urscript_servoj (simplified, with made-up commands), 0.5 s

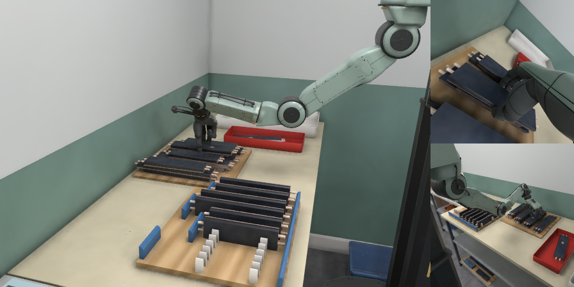R joints 0 44 57 -38 -103 88, 739 -121 883, 0 0 -100, -11 -99 0, 55, tips 20 19 149, 30 93 150, 8 93 150, -13 49 74. Torso joints 631. Base. Camera 416 1432 1443, 16 -93 -33, -98 -18 2
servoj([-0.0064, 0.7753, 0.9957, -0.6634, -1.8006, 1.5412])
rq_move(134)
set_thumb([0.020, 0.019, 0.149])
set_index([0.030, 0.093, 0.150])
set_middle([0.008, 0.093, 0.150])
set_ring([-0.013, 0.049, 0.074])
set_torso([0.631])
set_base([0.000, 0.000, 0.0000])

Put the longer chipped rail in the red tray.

servoj([0.0585, 0.6761, 1.2209, -0.6810, -1.8366, 1.3848])
rq_move(167)
set_thumb([0.021, 0.037, 0.146])
set_index([0.030, 0.084, 0.149])
set_middle([0.007, 0.084, 0.148])
set_ring([-0.013, 0.050, 0.068])
set_base([0.000, 0.000, -0.0001])
